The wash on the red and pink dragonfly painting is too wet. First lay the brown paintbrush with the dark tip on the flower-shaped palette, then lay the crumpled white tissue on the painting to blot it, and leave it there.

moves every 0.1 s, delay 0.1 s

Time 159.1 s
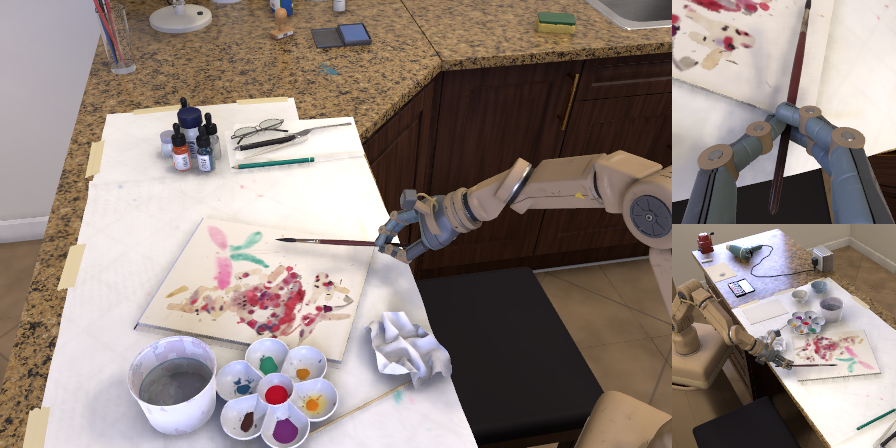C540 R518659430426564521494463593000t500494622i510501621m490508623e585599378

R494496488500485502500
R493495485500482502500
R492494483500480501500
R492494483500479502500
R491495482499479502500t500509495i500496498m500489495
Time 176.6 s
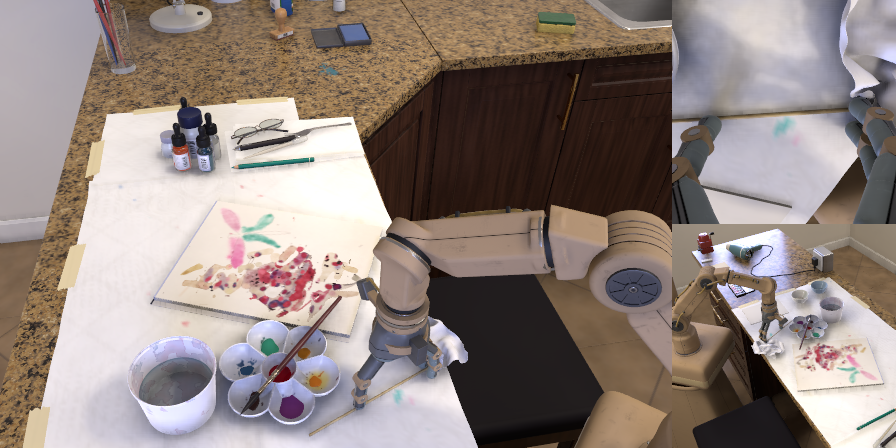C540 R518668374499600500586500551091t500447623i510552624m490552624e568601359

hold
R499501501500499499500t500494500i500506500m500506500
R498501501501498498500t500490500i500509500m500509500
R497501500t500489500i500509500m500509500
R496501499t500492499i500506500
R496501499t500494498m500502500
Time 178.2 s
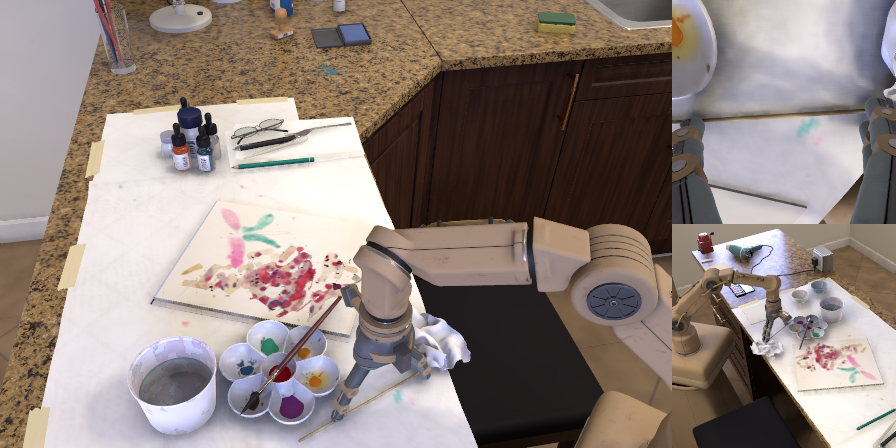C540 R513668371501600501585499553106t500436622i510563623m490562623e564605358

R500501501
hold
hold
R500490501501497501500t500505501i500497500m500497500
R500479500501495502500t500510501i500492500m500492500
R501473500502493503500t500512500i500489499m500489499
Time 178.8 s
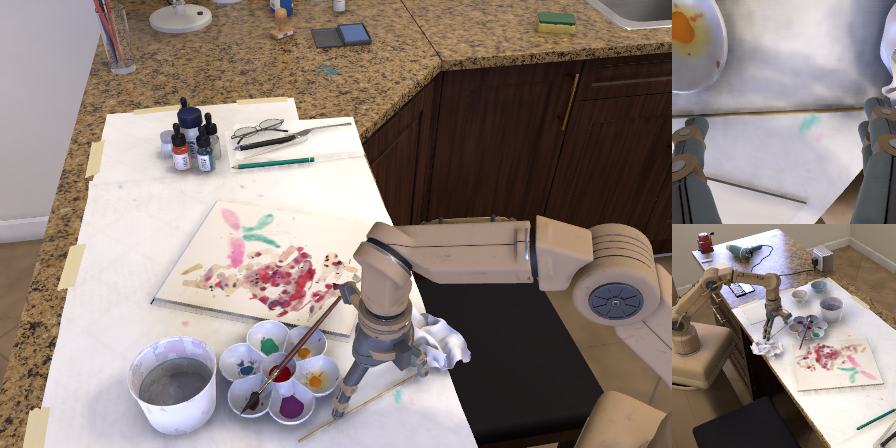C540 R513663371499600502582500557100t500443623i510557624m490557624e565603357

R502473502503492503500t500510499i500490499m500490499
R504478504503491504500t500508499i500490499m500490499
R505485506503490504500t500506500i500488500m500488500
R506492508503489504500t500506500i500488500m500488500
R507497510504489505500t500505500i500488500m500488500
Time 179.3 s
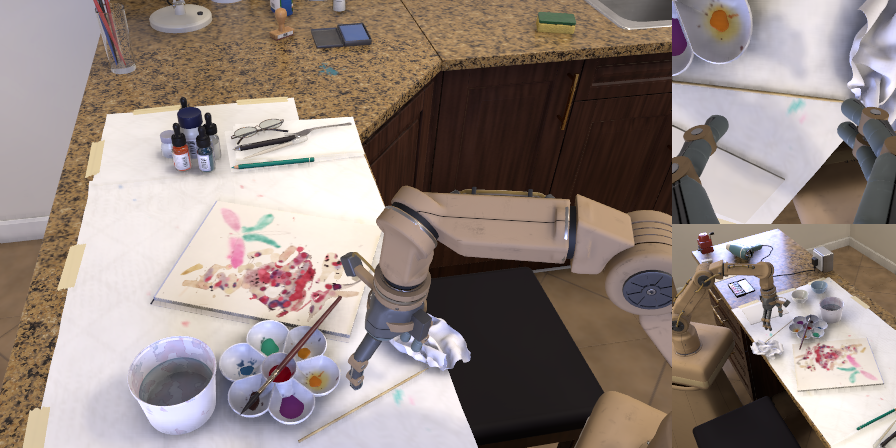C540 R515654374490599507570502572072t500454622i510540623m490540623e571598356

R508499511504489505500t500506500i500490500m500490500
R509500510504489505500t500507500i500495500m500495500
R509501511504489504500t500508500i500496500m500496500
R508501511504489504500t500509500
R508502511503489505500t500503500i500494500m500494500
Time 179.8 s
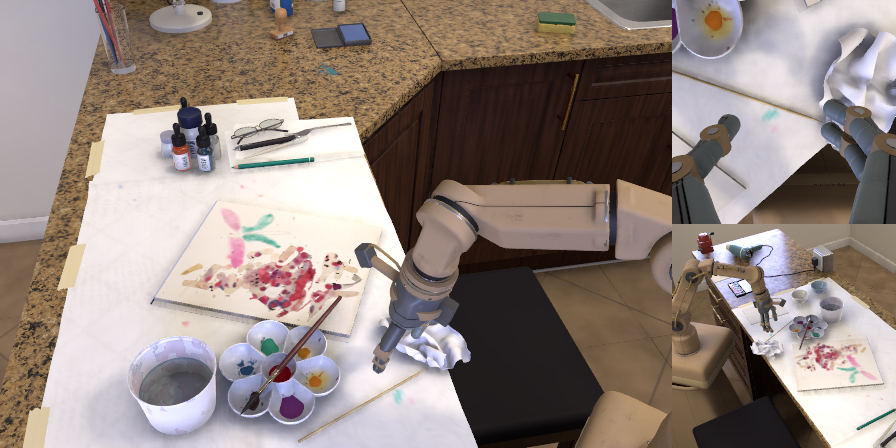C540 R519654379480597511555502584055t500463622i510533623m490533623e580593356

R508502511503489505500t500498500i500499500m500499500
R509501511504489505500t500502500
R508501511504489504500
R508501511504489504500
R508501511504489505500
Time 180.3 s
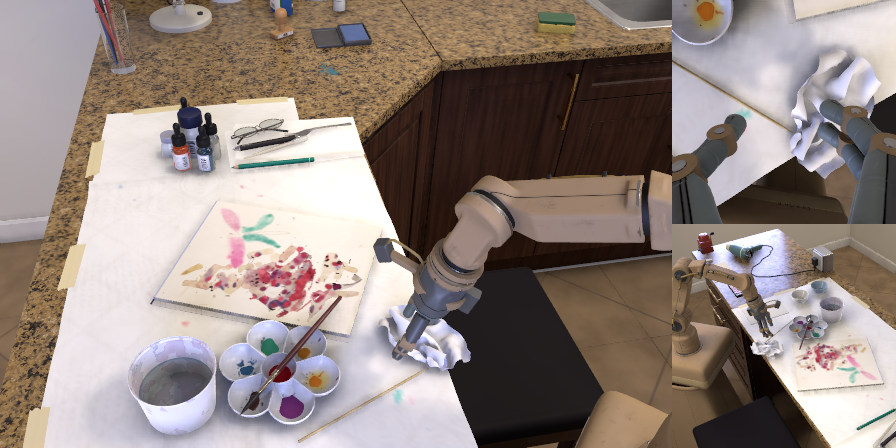C540 R523655384468594512535500594051t500466622i510532623m490531623e588590355

R509501511504489505500
R508501511504489505500
R508501512504489504500
R508502512503489504500
R508502511503489505500
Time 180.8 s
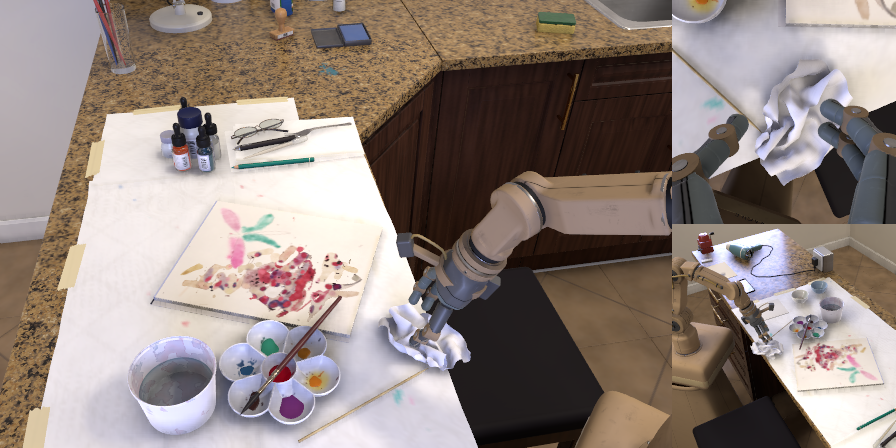C540 R527655391456589510513495599050t500467622i510532623m490531623e593589355

R508501511504489505500
R506501509503491503500
R504501507502494502500
R502501504501497501500
R501500502501499501500
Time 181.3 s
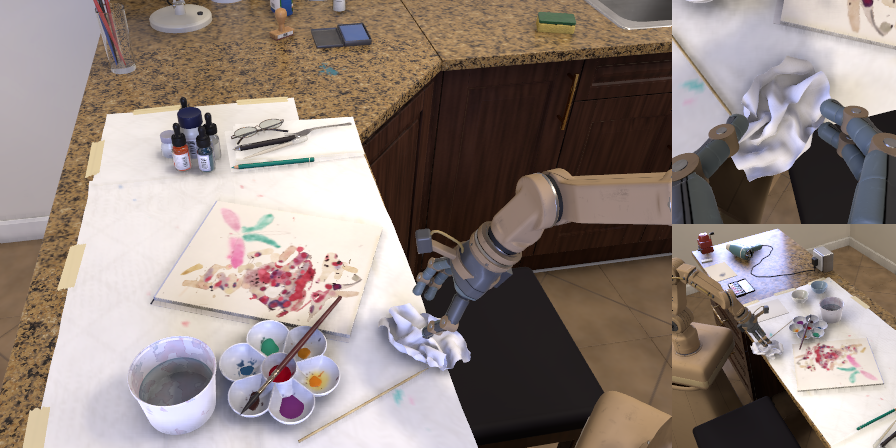C540 R530656394451587508501491600050t500467622i510532623m490531623e595588356

hold
hold
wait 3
R500501501
hold
hold
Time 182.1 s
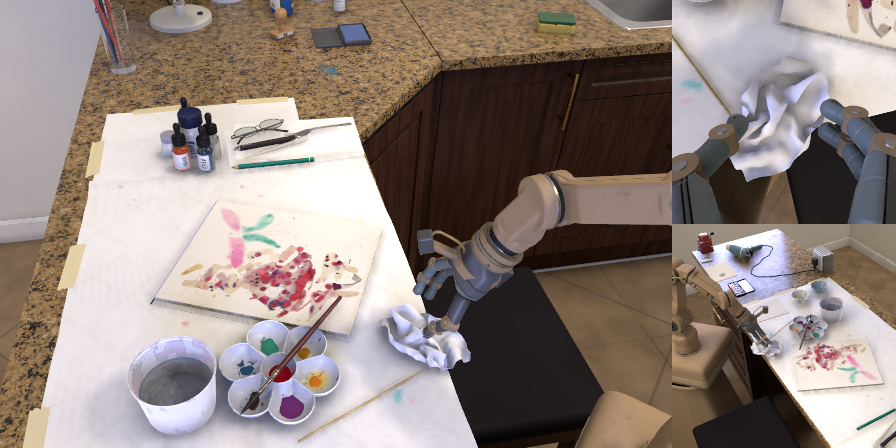C540 R530656394450586509501491600050t500467622i510532623m490531623e595588356

hold
R496509502
R492518503
R493521503
R495521502
R497518502
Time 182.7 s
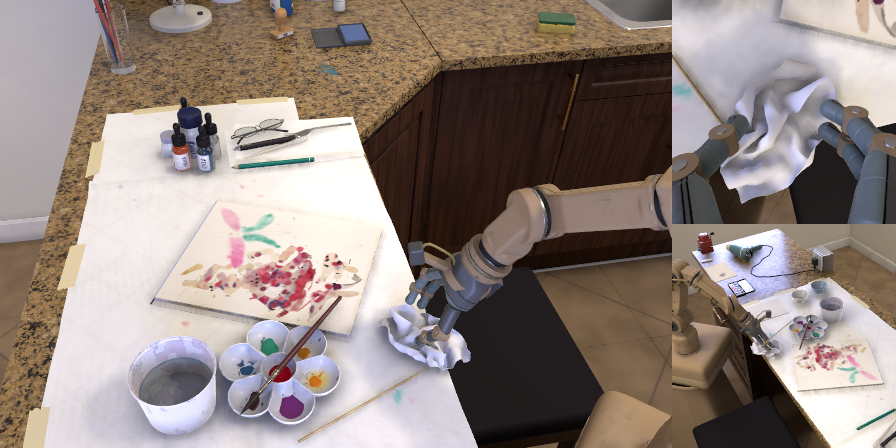C540 R527664394450586509501491600050t500467622i510532623m490531623e590590359

R499515501
R500508501
hold
hold
hold
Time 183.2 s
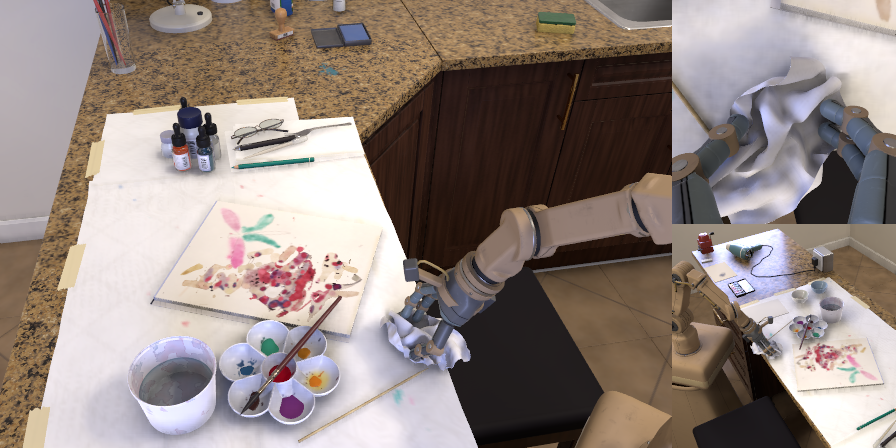C540 R526668394450586509502491600050t500467622i510532623m490531623e589591361

R500501501500498499500t500503500i500497500m500497500
R500502501501497499500t500505500i500495500m500495500
R501502502502497500500
R501502502502497500500t500505500i500495500m500495500
R500502502502497499500t500505500i500495500m500495500
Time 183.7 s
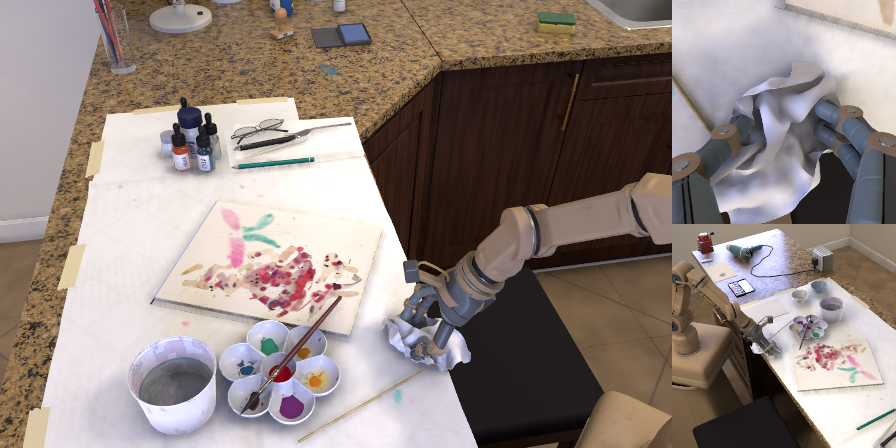C540 R526668394450586508497489599042t500470622i510527623m490526623e589591361

R500502502502497499500t500505500i500495500m500495500
R500502502502497499500t500505500i500495500m500495500
R500502502502497499500t500505500i500495500m500495500
R500502502502497500500t500505500i500495500m500495500
R500502503503497500500t500505500i500495500m500495500
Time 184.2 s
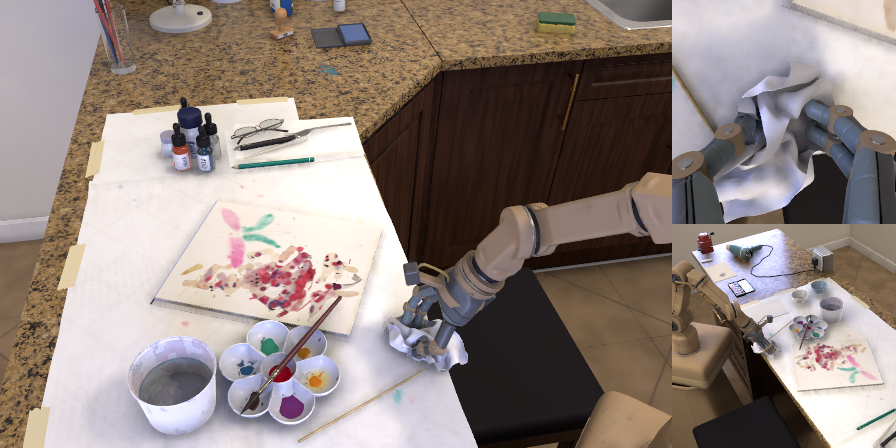C540 R526668394450586507492487599033t500473622i510520623m490520623e589591361

Rt500505500i500495500m500495500
R499502502502497499500t500505500i500495500m500495500
R499502502502497499500t500505500i500495500m500495500
R500502502502497500500t500505500i500495500m500495500
R500502502503497500500t500505500i500495500m500495500
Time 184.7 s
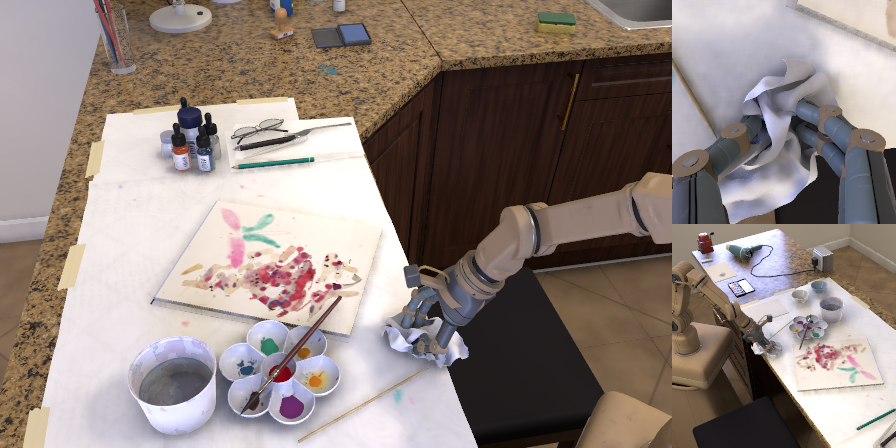C540 R526668394450586507487484598020t500478622i510513623m490513623e589591361

R499502502503497499500t500505500i500495500m500495500
R499501502502497499500t500505500i500495500m500495500
Rt500505500i500495500m500495500
R500501502501499500500t500505500i500495500m500495500
R500501502501499500500t500505500i500495500m500495500
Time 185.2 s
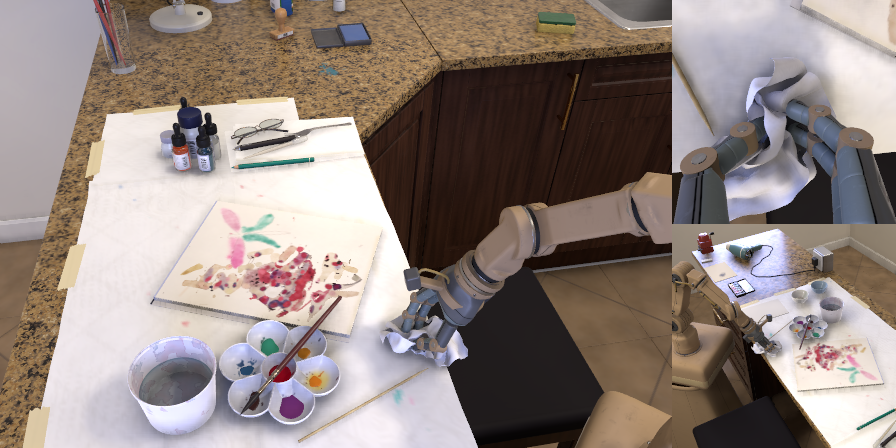C540 R526668394451587508483482597009t500484622i510507623m490507623e589591361

Rt500505500i500495500m500494500
Rt500505500i500494500m500494500
Rt500505500i500494500m500494500
Rt500505500m500494499
R499497500t500506500
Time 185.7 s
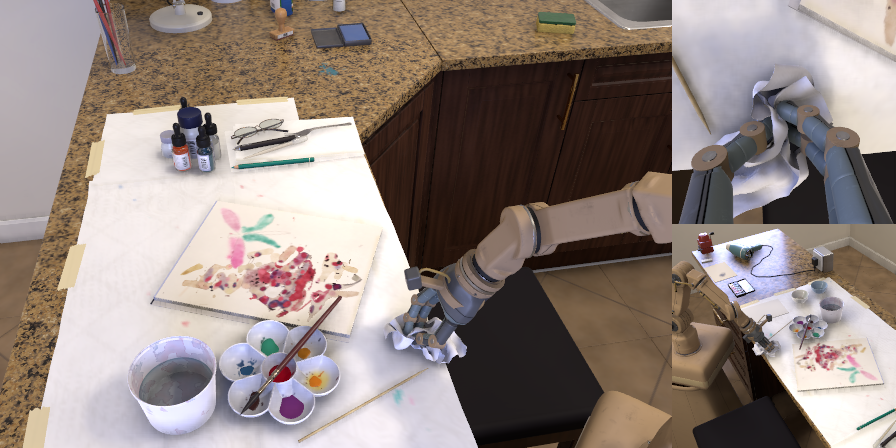C540 R526667395451587508483481597000t500490623i510502625m490504625e589591361

R499488501499501501500t500506500
R498477502500502502500t500507499
R498470503500502502500t500507497i500493497m500494498
R494468505500502503500t500516491i500486492m500486493
R488470509499504504500t500524485i500479488m500480489
